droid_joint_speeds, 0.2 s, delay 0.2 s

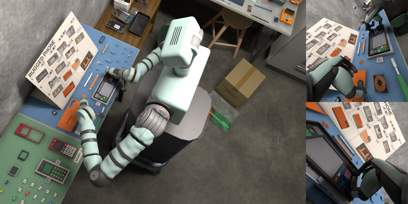R joints 18 19 -62 117 14 -119 106, 344 -64 817, 16 -16 -98, 98 -7 17, 8, tips 15 24 90, 15 53 92, 5 37 58. L joints 24 65 -44 123 -141 55 173, 374 196 863, -1 0 -100, -65 76 0, 14, tips 14 -21 91, 14 -58 92, 5 -36 62. Torso joints 294. Base. Camera 80 625 2297, -1 -40 -92, -91 -38 17

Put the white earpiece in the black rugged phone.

[-0.08, -0.05, 0.35, 0.27, 0.40, -0.12, -0.21, 0.86, 0.000, 0.000, 0.000, 0.000, 0.000, 0.000, 0.000, 0.000, 0.000, 0.00, 0.00, 0.00, 0.00, 0.00, 0.00, 0.00, 0.83, 0.000, 0.000, 0.000, 0.000, 0.000, 0.000, 0.000, 0.000, 0.000, 0.000, 0.000, 0.000, 0.00]
